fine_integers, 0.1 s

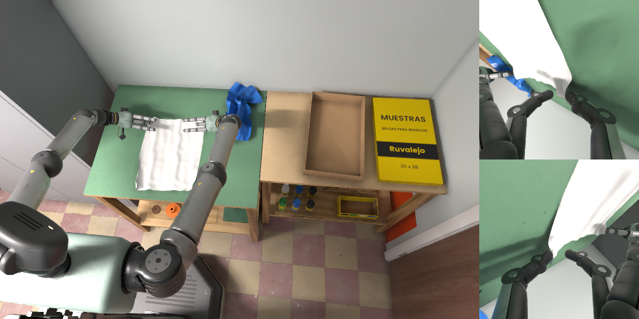R 789 -160 839, 34 71 -62, -48 70 53, 18, tips 0 -19 144, 23 103 129, 0 17 146, -23 100 132. L 785 113 835, 34 -70 -63, 48 70 -53, 18, tips 0 19 145, 23 -103 129, 0 -17 147, -23 -103 129. Base. Camera 2 -504 2150, 42 10 -90, 10 -99 -6
78852,-16023,83931,-4621,23985,9501,1826,0,-1905,14445,2303,10258,12896,0,1691,14635,-2303,9998,13152,78513,11268,83500,4573,24041,-9457,1800,0,1885,14481,2303,-10255,12913,0,-1684,14657,-2303,-10298,12883,0,0,0

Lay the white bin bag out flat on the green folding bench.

78817,-16240,83907,-4615,23982,9502,1813,0,-1895,14437,2303,10304,12864,0,1678,14640,-2303,10311,12848,78533,11524,83426,4579,24044,-9450,1832,0,1903,14491,2303,-10302,12944,0,-1766,14647,-2303,-10309,12914,6,4,-2
